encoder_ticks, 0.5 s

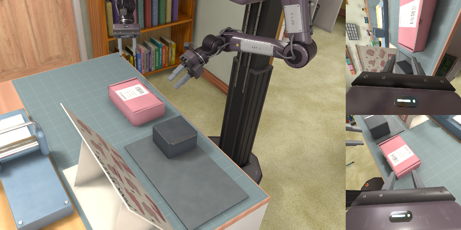R joints 5 51 -22 103 -55 -5 33, 457 -168 1025, 29 64 -71, 91 -42 0, 45. L joints -9 25 -69 110 70 -30 -83, 378 77 1002, 85 5 -53, -53 -3 -85, 45. Torso joints 945. Base. Camera 962 981 1711, -42 -65 -63, -85 52 4
2110,2628,1797,3216,1422,1987,2419,45,1942,2331,1266,3300,2848,1707,1107,45,945,0,0,2048

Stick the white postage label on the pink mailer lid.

done
